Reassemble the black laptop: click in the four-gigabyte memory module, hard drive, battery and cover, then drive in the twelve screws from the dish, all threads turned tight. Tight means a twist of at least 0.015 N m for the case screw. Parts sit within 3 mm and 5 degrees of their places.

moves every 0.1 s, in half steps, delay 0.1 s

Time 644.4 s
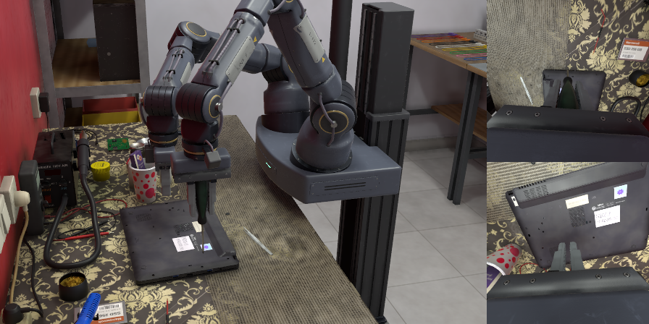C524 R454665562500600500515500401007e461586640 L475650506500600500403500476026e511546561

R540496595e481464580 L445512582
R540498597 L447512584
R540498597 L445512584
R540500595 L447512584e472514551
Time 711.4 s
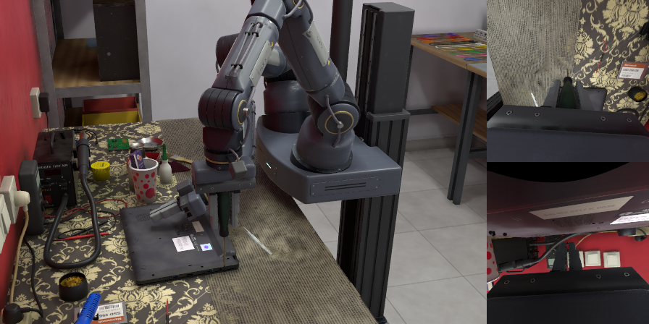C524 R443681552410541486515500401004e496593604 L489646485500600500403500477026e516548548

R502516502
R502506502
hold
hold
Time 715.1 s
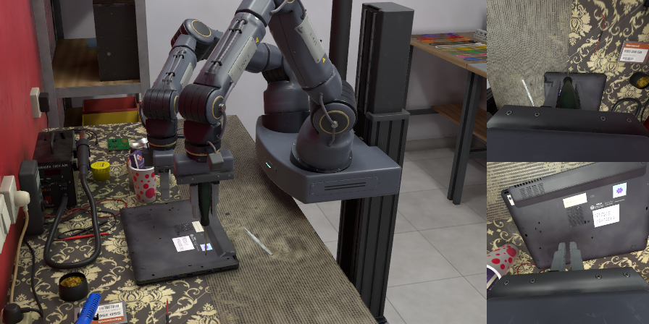C524 R452666557500600500515500401007e465589631 L478649502500600500403500477026e513546556

R540490593 L447510584e479502542
R540496595 L447510584e477504544
R540500597 L445512584
R540500597e496466574 L445512584
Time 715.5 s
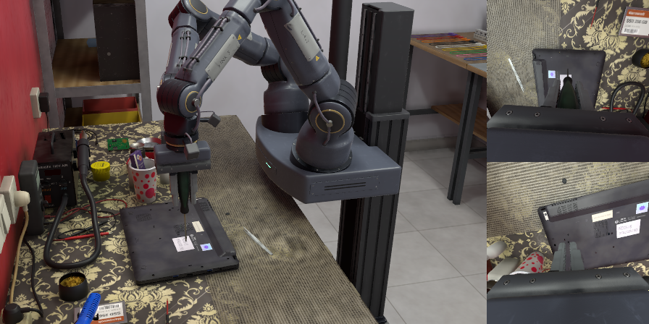C524 R462664579499600499515500401007e462574652 L464652522501600500403500477026e507547569

R540498595 L447512584
R540498593 L447512584
R542498592 L447512582
R542500596 L447512582
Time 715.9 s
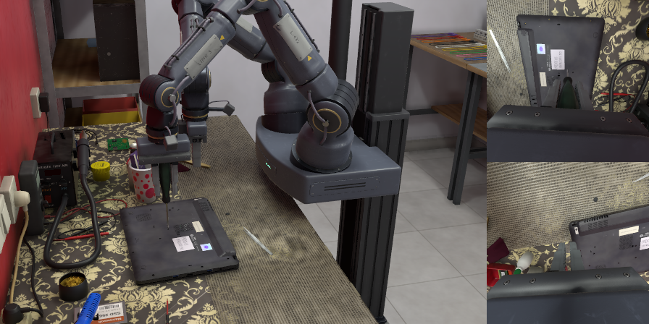C524 R470664600499600499515500401007e464566667 L452655540501600500403500477026e502550579

R540500595 L455508570
R539500591 L466506554
R535500577 L483504529
R528500558
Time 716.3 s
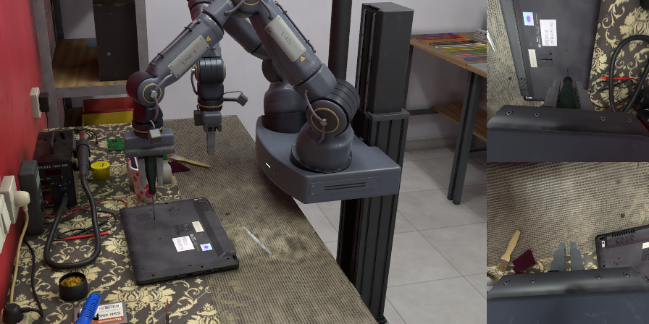C524 R478664617500600499515499401007e469560678 L445657551501600500403500477026e499553584

R516498534 L500498500
hold
hold
hold
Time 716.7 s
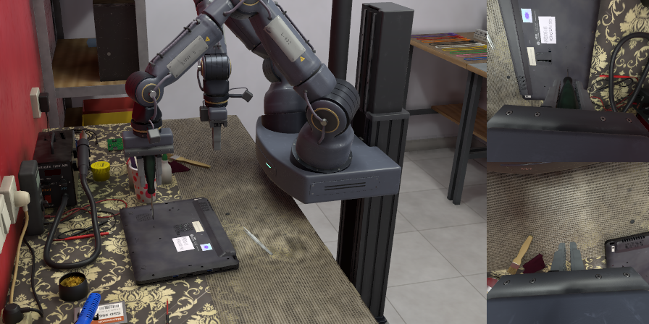C524 R480664623500600500515500401007e472557684 L444657552500600500403500477026e499553585

hold
hold
R502500500
L504498497
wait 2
R502498500
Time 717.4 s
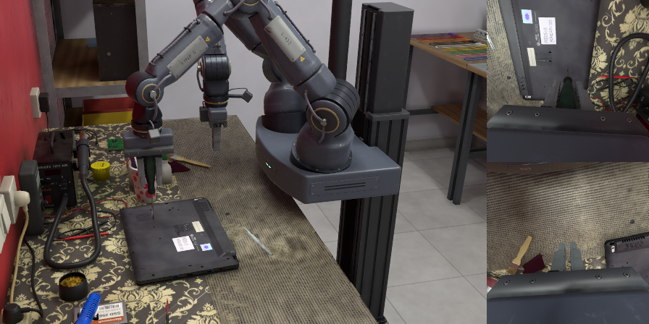C524 R480664623500600500515500401007e472557684 L444657551500600500403500477026e499553585

hold
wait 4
L500506502
L501514504
L503514504
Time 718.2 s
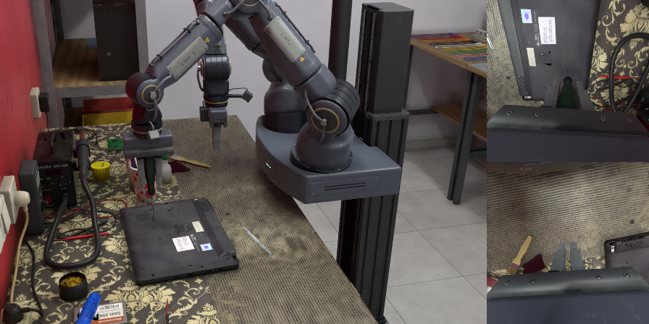C524 R480664623500600500515500401007e472557684 L444659552500600500403500477026e498554585

L502510502
L502506500
hold
hold
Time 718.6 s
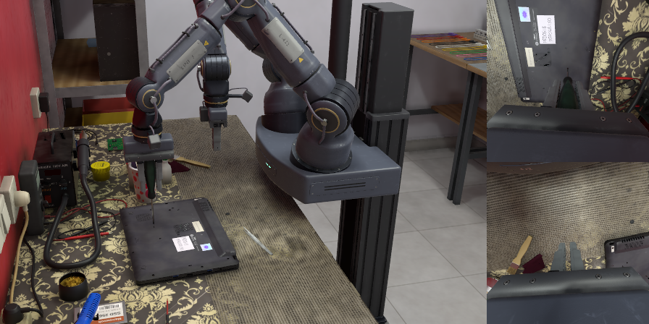C524 R480664623500600500515500401007e472557684 L444661552500600500403500477026e497554585

hold
L502502502
hold
L502504500
hold
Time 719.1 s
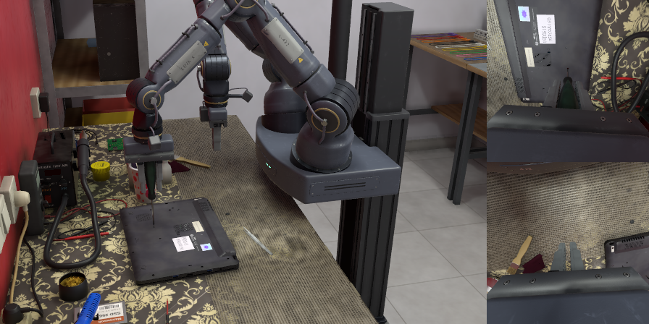C524 R480664623500600500515500401007e472557684 L444661552500600500403500477026e497554585

hold
L500500502
hold
hold
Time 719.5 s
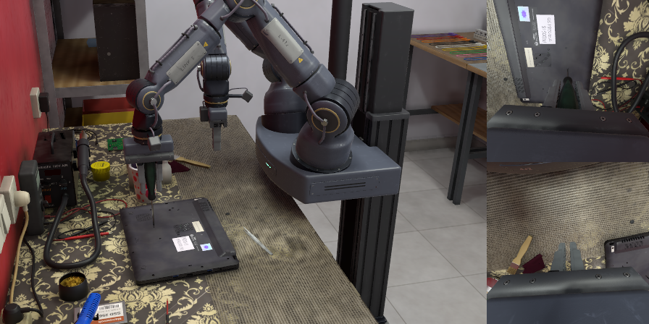C524 R480664623500600500515500401007e472557684 L444662552501600500403500477026e497555585

L502500500
hold
hold
hold
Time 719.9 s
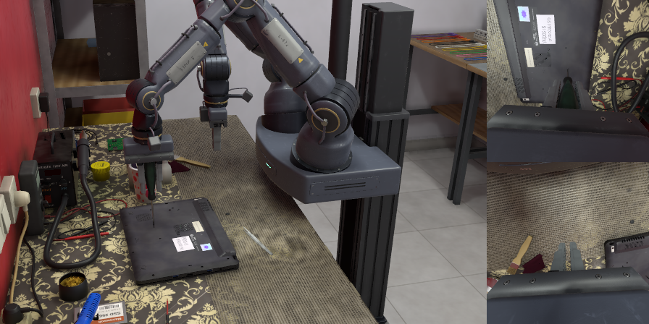C524 R480664623500600500515500401007e472557684 L444662552500600500403500477026e497555585

L502488502
L499480496
L490482465
L480490430
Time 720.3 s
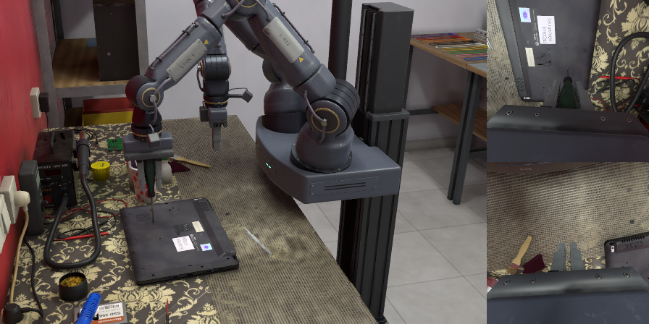C524 R480664623500600500515500401007e472557684 L444659551500600500403500477026e498554585

L477496409
L473496401
L477496413
L483496432e478528463
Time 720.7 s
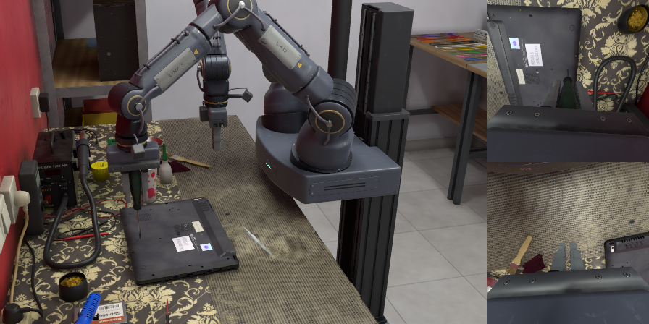C524 R480664623500600500515500401007e472557684 L438658531501600500403501477026e493559574

L490496463e485518482
Le493508495
L500498500
hold
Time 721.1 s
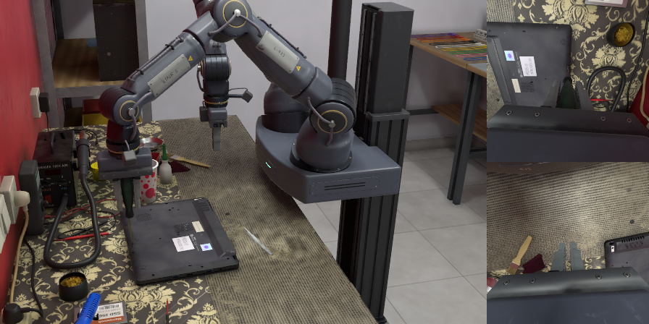C524 R480664623500600500515500401007e472557684 L436658524500600500403500477026e490563569

hold
L502498502
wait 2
L502506502
L502514502
L502514502
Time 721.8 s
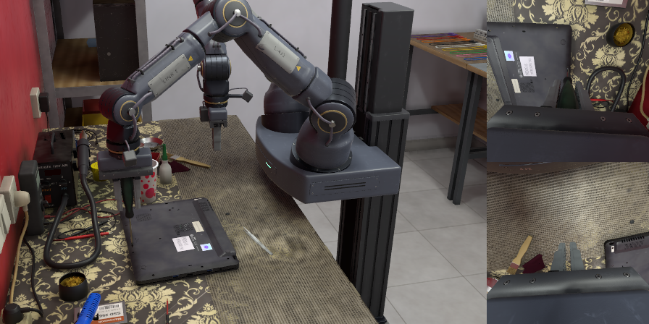C524 R480664623500600500515500401007e472557684 L436659524500600500403500477026e489563569

L502510502
L502506502
L502504500
hold
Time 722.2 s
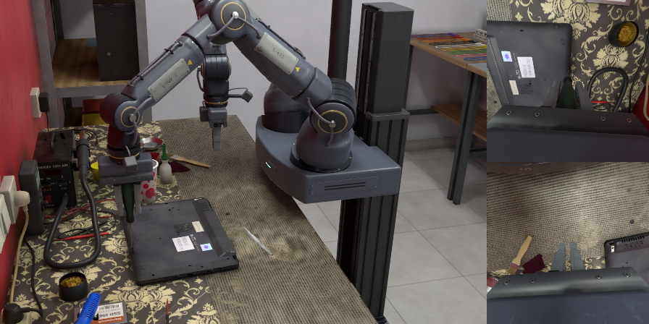C524 R480664623500600500515500401007e472557684 L436662525500600500403500477026e488564568

hold
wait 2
L500500502
L500502502
L502502500
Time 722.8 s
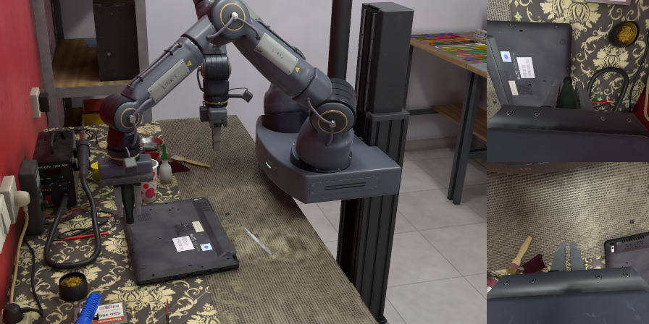C524 R480664623500600500515500401007e472557684 L436662525500600500403500477026e488564568

L502502500
hold
L502500502
hold
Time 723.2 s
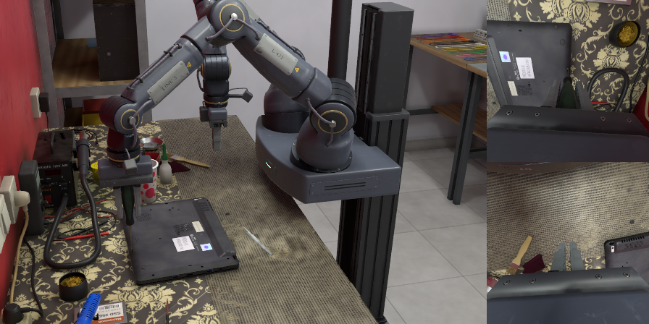C524 R480664623500600500515500401007e472557684 L436663524500600500403500477026e488565568

hold
L502494502
L502490502
L502490502
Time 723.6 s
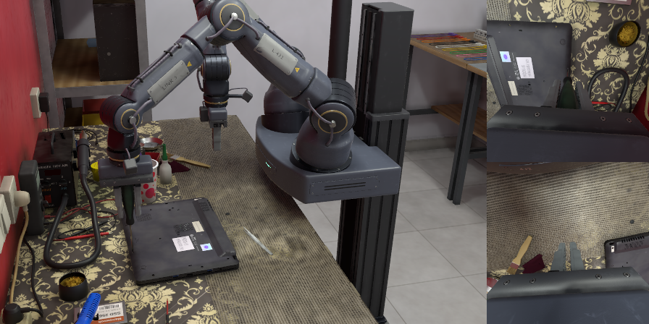C524 R480664623500600500515500401007e472557684 L436662525500600500403500477026e488564568

hold
L502500500
L502502500
L502504500
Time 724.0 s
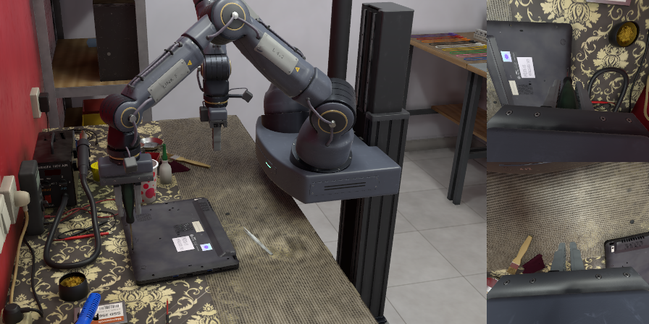C524 R480664623500600500515500401007e472557684 L436662524500600500403500477026e488564568

hold
L502502502
hold
L500500502
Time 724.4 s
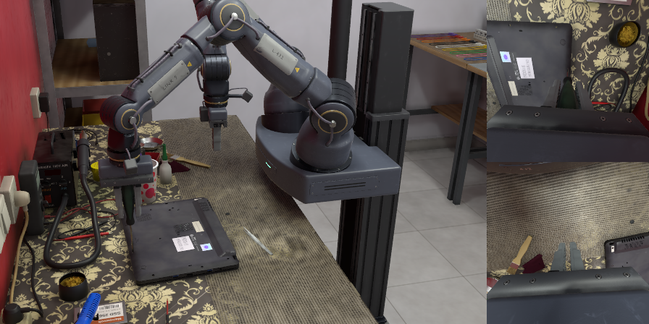C524 R480664623500600500515500401007e472557684 L436663524500600500403500477026e488564568

hold
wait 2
L502500500
hold
L502500502
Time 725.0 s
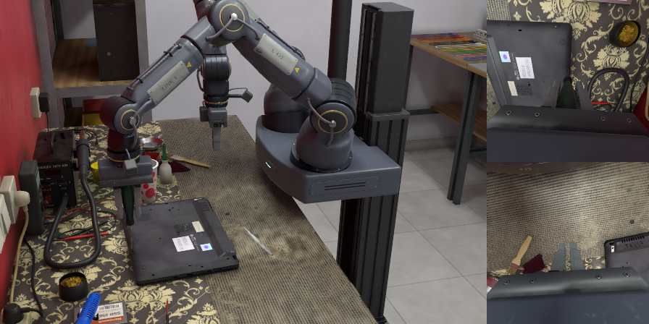C524 R480664623500600500515500401007e472557684 L436663524500600500403500477026e488565568

hold
hold
L502480500
L502462500
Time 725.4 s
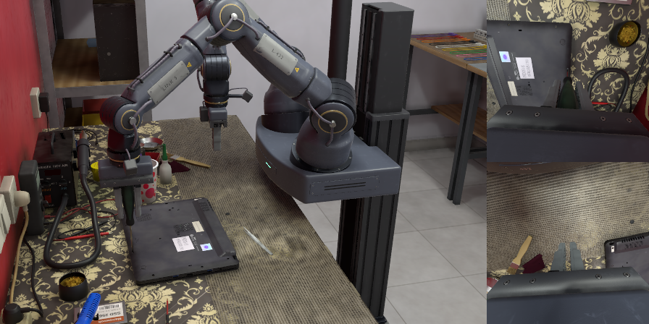C524 R480664623500600500515500401007e472557684 L436663525500600500403500477026e488564568

L502468502
L502488502
hold
hold
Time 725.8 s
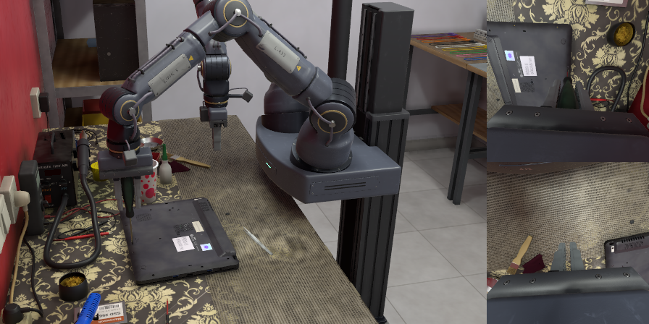C524 R480664623500600500515500401007e472557684 L436658524500600500403500477026e490562569

R500504486500524500505 L502484502
R497510472500550500500e490508467 L504466499
R496512464500566500500e491506457 L515448491
R496512464500572500500e496504454 L531442479
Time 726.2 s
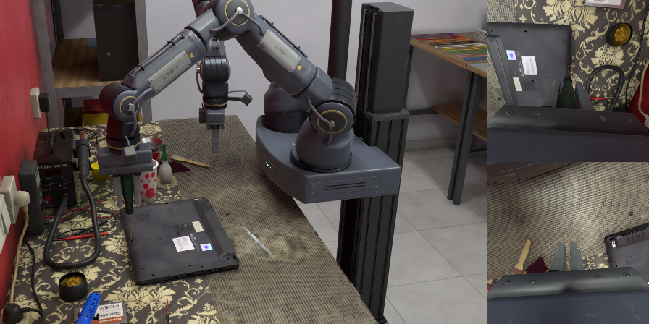C524 R480666619500600500491500400007e471558678 L437654524500600500403500477026e492560569

R498512466500574500505 L555456463
R501514467500574500500 L573478449
R501512467500572502497 L582490442
R501512469500574502500 L585496439
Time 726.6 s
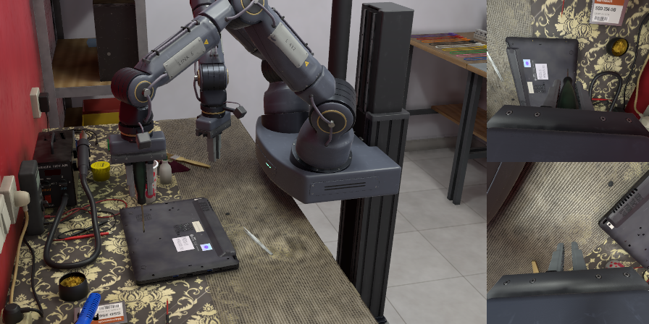C524 R479669611500600500440500420012e472557667 L449646515500600500403500477026e501553564

R501512471500574500500 L584500442
R502514473500574500500 L582498442e528488471
R497512472498574500500 L584498442e528490471
R497512472498572500500 L584498442e529492467
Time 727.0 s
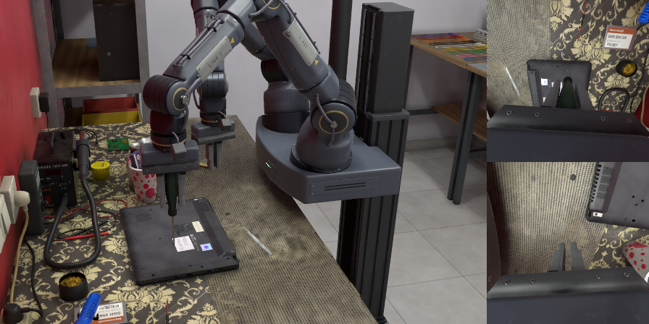C524 R479672605500600500407500464009e474557658 L467646502500600500403500477026e508549557

R498512474500572500500 L582498442e529494467
R494512475500572500500 L580498444e527496467
R492514475500574500500 L571498452e521498470
R490514477500574502500 L553498465
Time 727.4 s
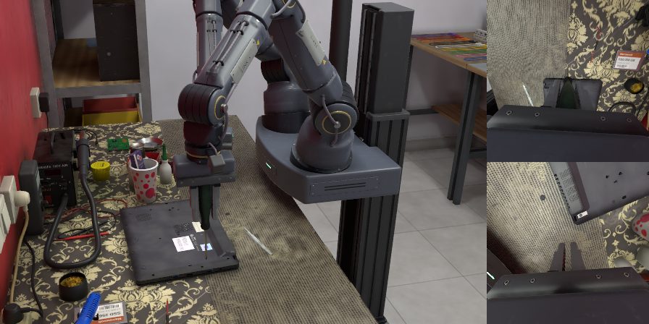C524 R478675599500600500401500517009e477558650 L484646489500600500403500477026e514548550

R486512478500574502500 L531496481
R483512481498574500500
R477512482498574500500
R473512484500574500500
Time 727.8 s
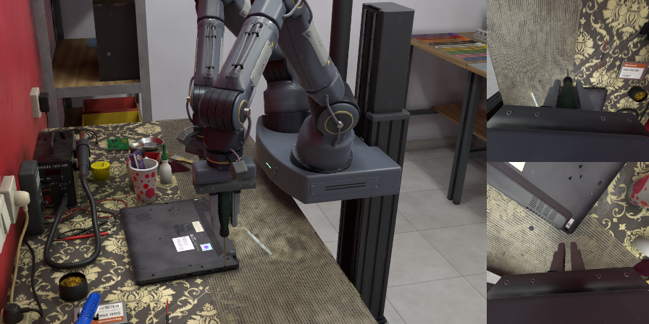C524 R474678594500600500425500567009e480559642 L489646485500600500403500477026e516548548

R469512485500572500500e500514478
R467514483500570500500e496518476 L502498502
R465518471498552500500e495526470
R469522461498532500500e492534467
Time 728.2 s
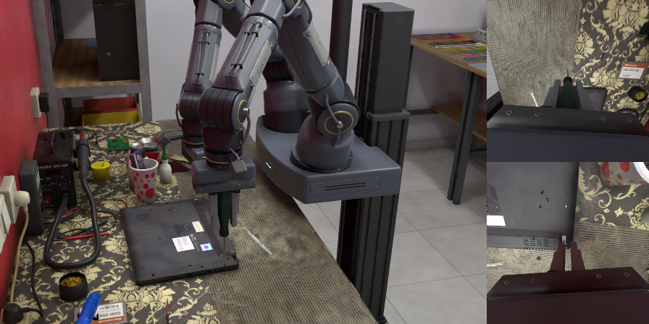C524 R467681589500600500469500595009e480563637 L489646485500600500403500477026e516548548

R483514472500516502500e494526477 L500498502
Re498508490
R500498502
hold
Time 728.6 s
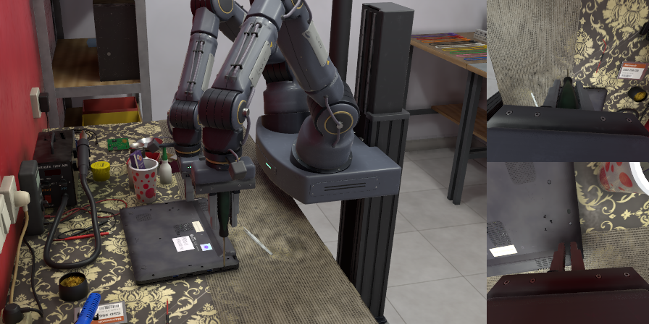C524 R464683584500600501479499598009e479566634 L489646485500600500403500477026e516548548

hold
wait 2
L501498504
R501498504
hold
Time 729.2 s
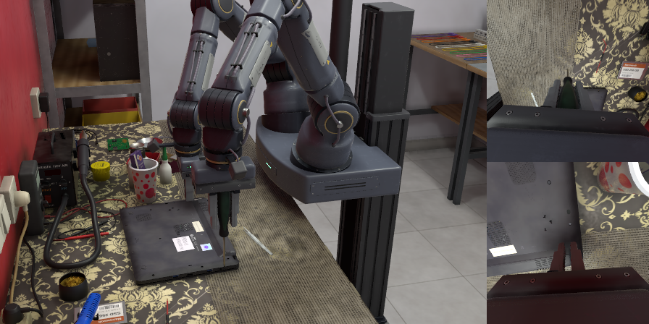C524 R463684585500600500478500598009e479566634 L489646485500600500403500477026e515548548

hold
hold
R492498479500498500500
R485498458500496500500
R484498452500496500500
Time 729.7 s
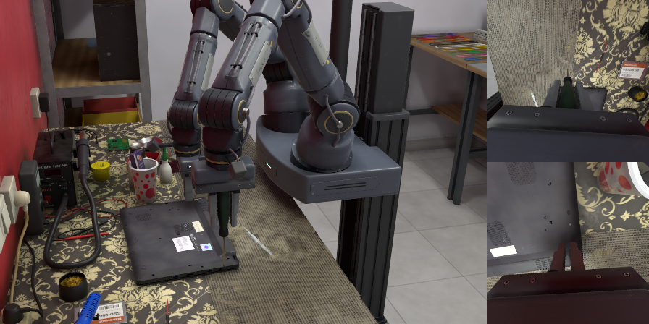C524 R462683582500600500478500597009e478568632 L489646485500600500403500477026e515548548

R485498460498496500500
R492502477
R497508494
R500510502500500500500
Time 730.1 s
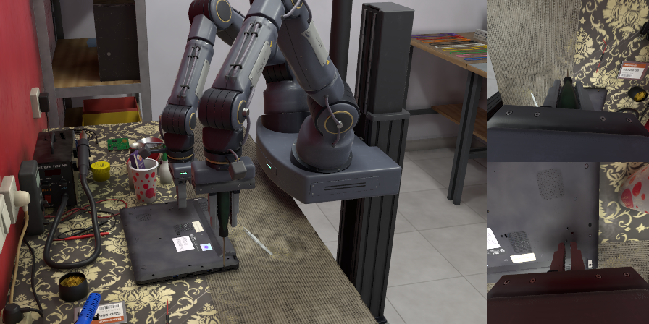C524 R459684574500600500475500597009e478572629 L489646485500600500403500477026e515548548

R500510502
R502508502
R502504502
R502502502
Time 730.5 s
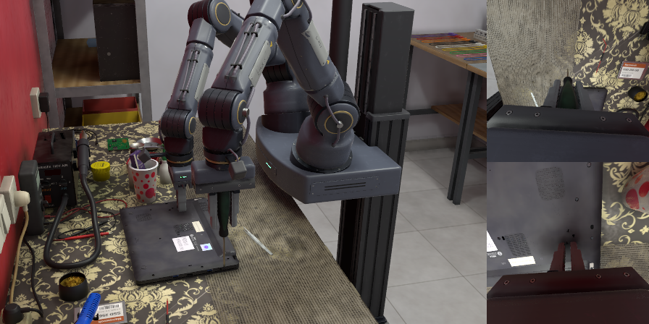C524 R459686574500600500475500597009e477573628 L489646485500600500403500477026e515548548

R500502502
hold
hold
R500498502
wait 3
R502496502
hold
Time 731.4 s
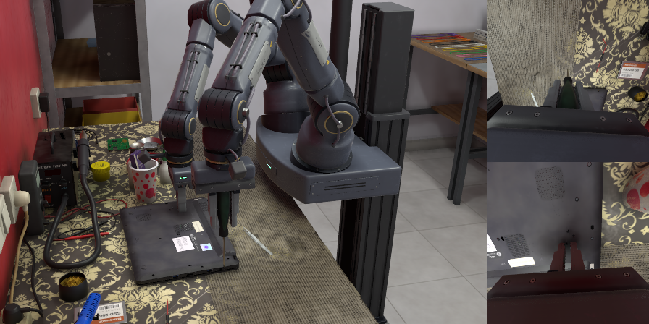C524 R459686574500600500475500597009e477573628 L489646485500600500403500477026e515548548

hold
hold
R500500502500500500491
hold
hold
